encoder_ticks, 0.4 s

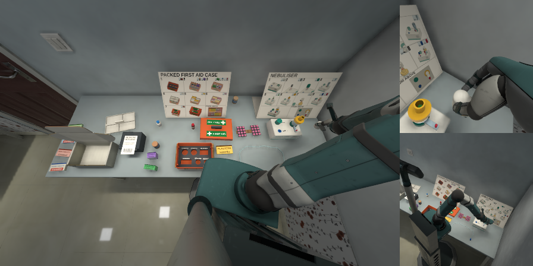R joints 40 19 127 -9 36, 477 -309 223, 37 15 -92, 37 -93 0, 14, tips 14 27 124, 16 66 125, 7 45 63. Torso joints 694. Base. Camera -4 190 822, 38 12 -92, 29 -96 0
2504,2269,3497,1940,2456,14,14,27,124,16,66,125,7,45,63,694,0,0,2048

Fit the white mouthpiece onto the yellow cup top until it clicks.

2418,2311,3451,1945,2463,0,15,38,122,16,55,122,7,45,63,694,0,0,2048
